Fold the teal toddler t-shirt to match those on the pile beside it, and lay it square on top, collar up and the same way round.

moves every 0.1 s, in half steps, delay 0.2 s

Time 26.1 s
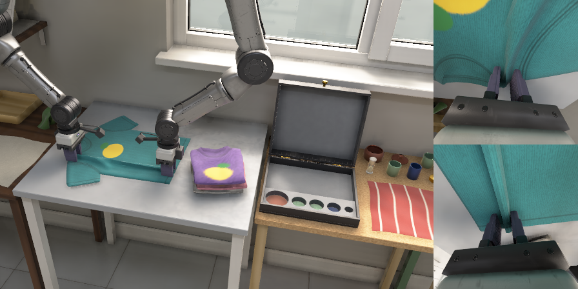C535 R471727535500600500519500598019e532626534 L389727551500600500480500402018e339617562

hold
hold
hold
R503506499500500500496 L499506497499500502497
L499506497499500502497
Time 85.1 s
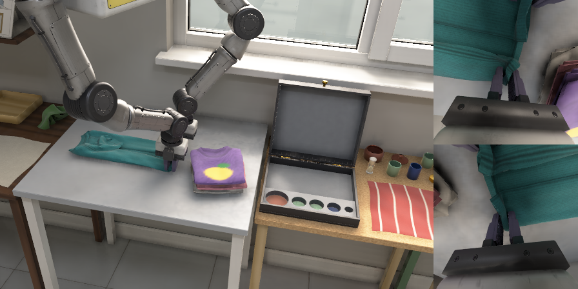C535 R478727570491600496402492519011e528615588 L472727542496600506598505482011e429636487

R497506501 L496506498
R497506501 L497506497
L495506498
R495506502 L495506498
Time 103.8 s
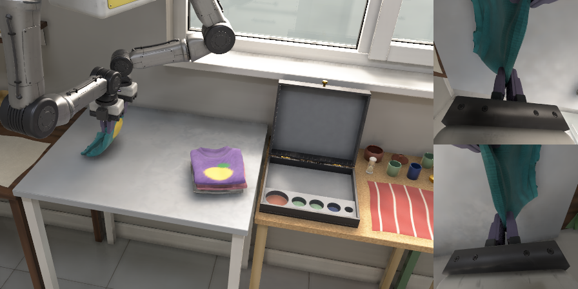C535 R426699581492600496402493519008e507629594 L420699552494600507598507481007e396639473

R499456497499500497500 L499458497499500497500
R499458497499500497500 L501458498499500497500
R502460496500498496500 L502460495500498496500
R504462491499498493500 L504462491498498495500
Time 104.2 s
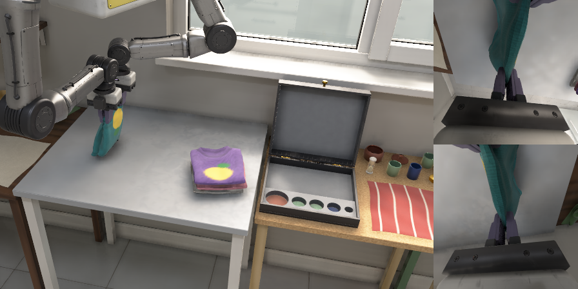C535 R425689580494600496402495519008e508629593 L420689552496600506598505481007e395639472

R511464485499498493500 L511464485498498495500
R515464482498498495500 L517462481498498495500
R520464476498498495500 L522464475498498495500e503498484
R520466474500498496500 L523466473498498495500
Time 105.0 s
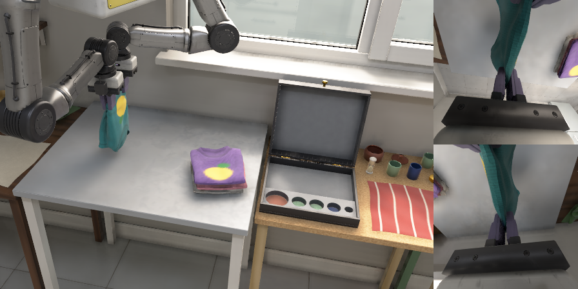C535 R430673574501600494401502517008e510628591 L425673546503600505599498483007e397638467

R527484468500496496500 L531484466500496496500
R528484462500496496500 L533486462500496496500
R531486461499496497500 L533486460499496497500
R532488459499496497500 L534488458499496497500
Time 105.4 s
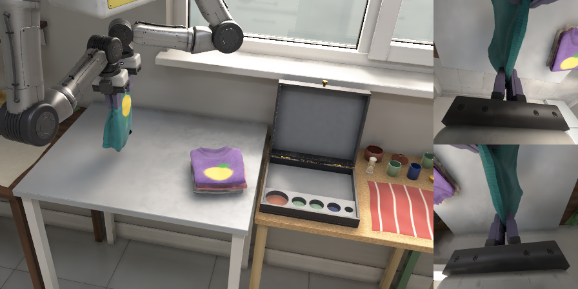C535 R435669567505600494401505515008e513626587 L431668539506600505599495485007e400637461

R531490461499496497500 L534490458499496497500
R528492462499496497500 L533492460499496497500
R526494466499496497500 L531494466499496497500
R525496469 L527496468499498497500
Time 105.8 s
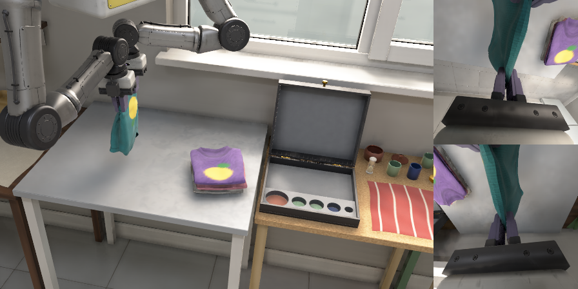C535 R442666559507600494401508511008e517624584 L439666530508600505599492488007e404635454

R520498474501498498500 L523498473499498497500
R517500477 L520498476
R513500482501498498500 L515500482
R510498487 L510500487501498498500
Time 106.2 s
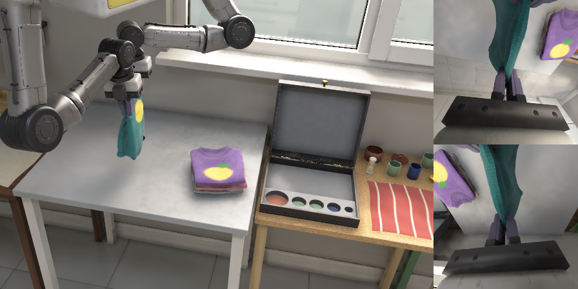C535 R447665552508599494401509510008e520622582 L444665523510599504599491491007e407632448

R505498494 L506500492
hold
hold
hold
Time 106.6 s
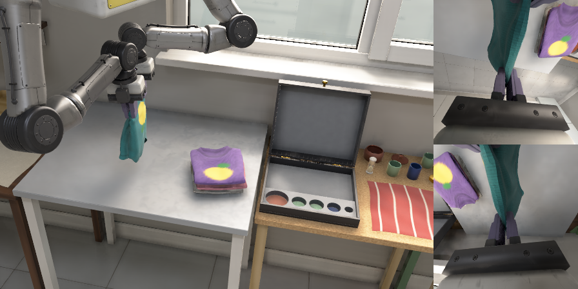C535 R449664549509599494401510509008e522621580 L447665520511599505599490492007e408631445

hold
hold
hold
hold
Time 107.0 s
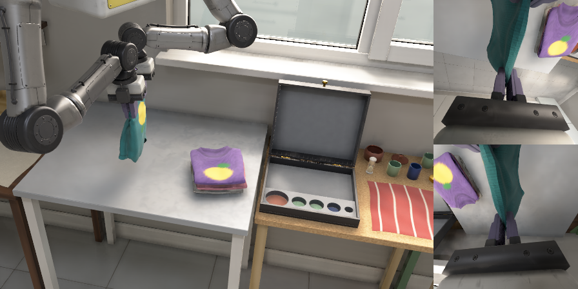C535 R449664549509599494401510509008e522621580 L447665520511599505599490492007e408631445

hold
hold
hold
hold
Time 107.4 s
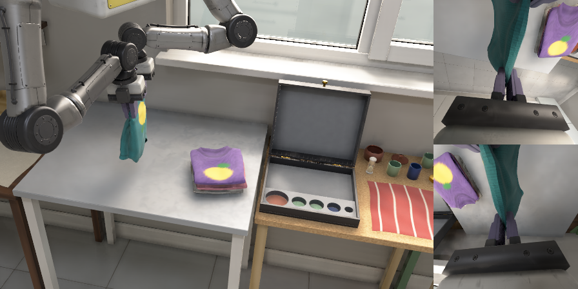C535 R449664549509599494401510509008e522621580 L447665520511599505599490492007e408631445

hold
B497499500
B490497500
B480493500
B469488499
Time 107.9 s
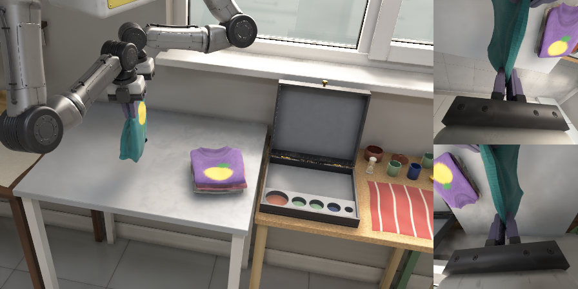C535 R449664549509599494401510509008e522621580 L447665520511599505599490492007e408631445

B458484499
L504500500 B449481500
B442478500
B438476500
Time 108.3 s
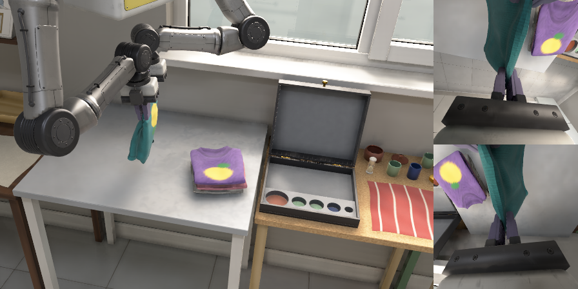C535 R461664547509599494401510509008e534621578 L458665518511599505599490491007e420631442

B435475500
B434475500
B435476500
B439477500
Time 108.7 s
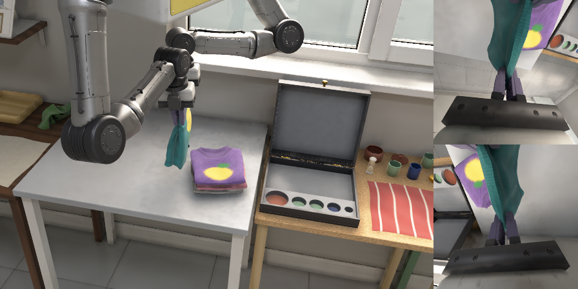C535 R488664541509599494401510509008e560621573 L485665513511599505599490491007e446631437

B444478500
B450481500
B458484500
B468488500
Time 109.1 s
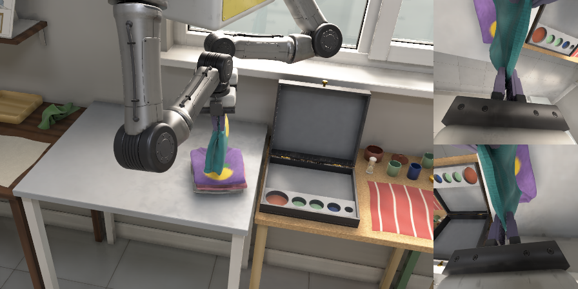C535 R514664536509599494401510509008e587621567 L512665507511599505599490491007e473631432

B479492500
B490496500
B498499502
B501500507
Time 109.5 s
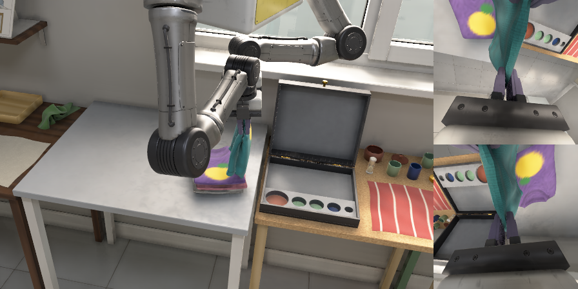C535 R530664533509599494401510509008e602621564 L527665504511599505599490491007e488631429

B501500514
B500500521
B499500527
B499500533
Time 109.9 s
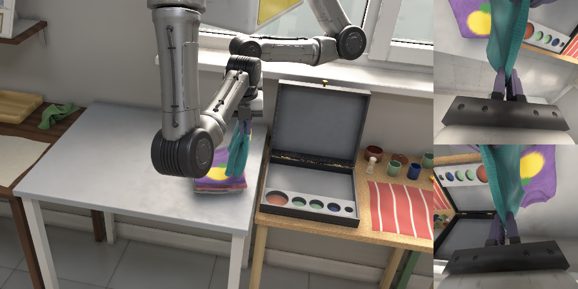C535 R529664533509599494401510508008e601621566 L527665505510599505599490493007e490631429

B499500539
B500500546
B500500552
B500500556
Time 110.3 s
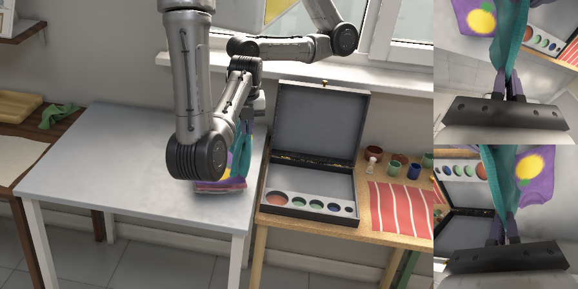C535 R528664534510599495401510498008e596621572 L528665505510599506599490502007e497631426

B500500561
B500500566
B500500571
B500500575
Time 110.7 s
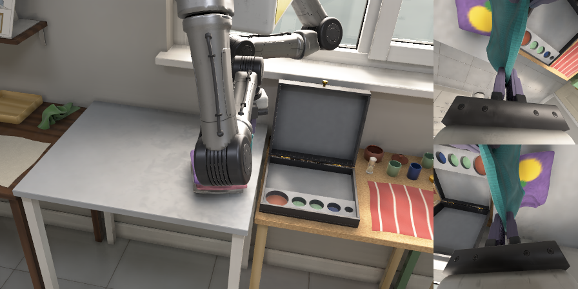C535 R524664534511599497402510483008e586621583 L529665506509599507598490518007e511631423

B500500578
B500500581
B500500584
B500500586
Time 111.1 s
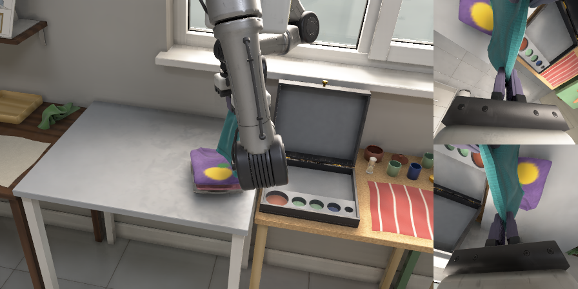C535 R520664534511599499408510462008e570621595 L531665507508599509592490538007e530631422

B500500588
B500500590
B500500590
B500500590
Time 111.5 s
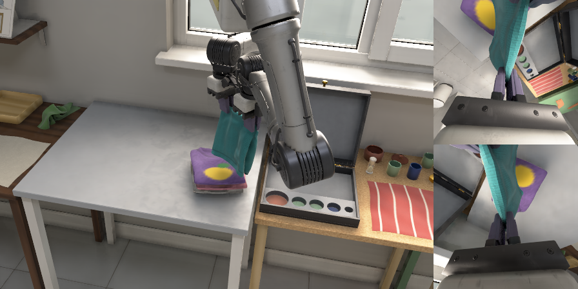C535 R515664533511599502420510441008e548621604 L532665509505599511580490559007e552631427

B500500591
B500500590
B500500589
B500500587
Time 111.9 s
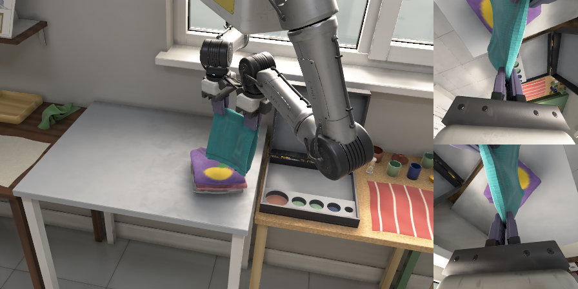C535 R510664530510599505438510423008e524621607 L532665512502599512562490577007e573631437

B500500585
B500500583
B500500580
B500500576
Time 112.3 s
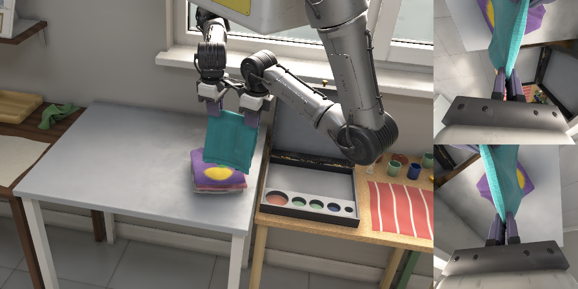C535 R506664526509599507459510409008e501621604 L532665514499599512541490591007e590631452

B500500572
B500500568
B500500564
B500500559
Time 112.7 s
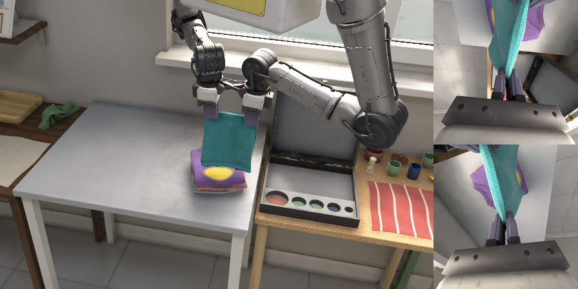C535 R504664522507599509480510403008e481621597 L532665516497599511520490597007e602631468

B500500553
B500500548
B500500542
B500500536
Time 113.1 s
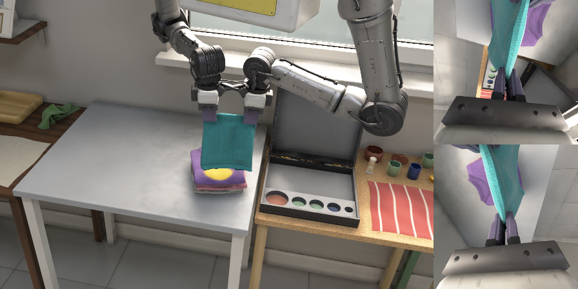C535 R502664519506599510495510401008e467621589 L531665517495599511505490599007e608631483

B500500530
B500500524
B500500517
B500500510
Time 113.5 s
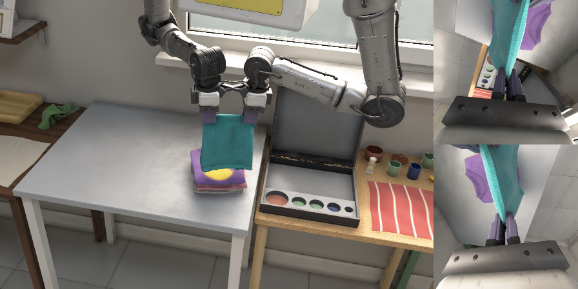C535 R502664516504599510507510401007e459621583 L531665518494599510493490599007e611631492

hold
hold
hold
hold
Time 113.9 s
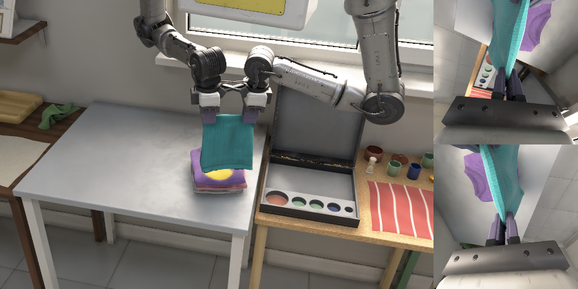C535 R502664515504599510511510401007e457621580 L530665519493599510489490599007e612631495

R498500504 L498500504
R496500509 L496500509
R495498515 L495498515
R494498519 L494498519
R493498525502500501500 L494498524
R489500530 L491498529502500501500
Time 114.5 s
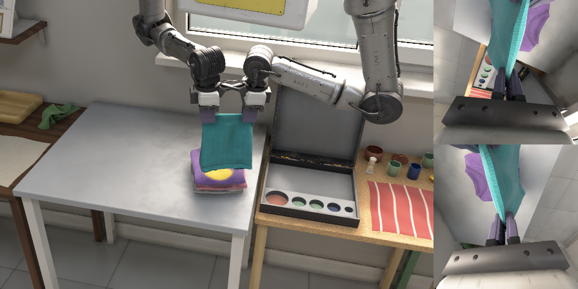C535 R501664517504599510511510401007e456620582 L530665520493599510489490599007e611631496

R489500534503500499500 L489498534
R487500538 L487498538503500499500
R487498543502500501500 L488500541503500499500
R488498547502500501500 L488498545
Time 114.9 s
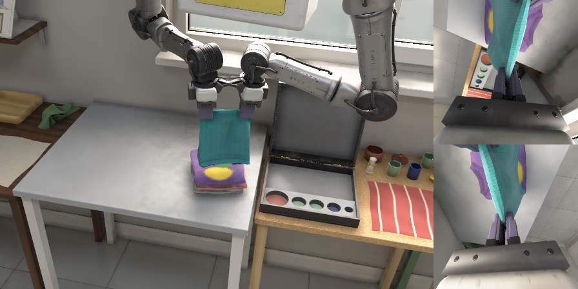C535 R499664522504599511510511401007e452616586 L528664525493599510490489599007e609632500

R489500548 L489498548502500501500
R487500549502500501500 L489498548
R489500548504500500500 L489500548503500499500
R492500547 L492500547503500499500
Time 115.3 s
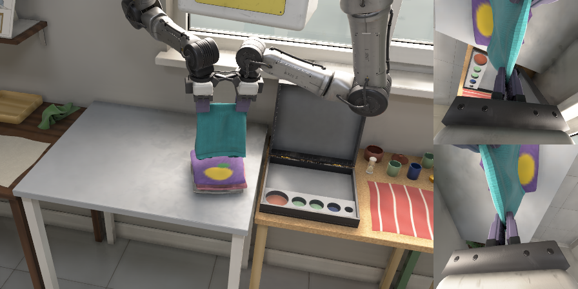C535 R497664532504599512510512401007e446609591 L525664535493599512490488599007e606631506

R491500549 L491500549504500500500
R491502553502500501500 L494502552
R494504557504500502500e468468512 L495502555504498502500e487496523
R494504557504500500500e458476501 L495504555504498502500e487494523
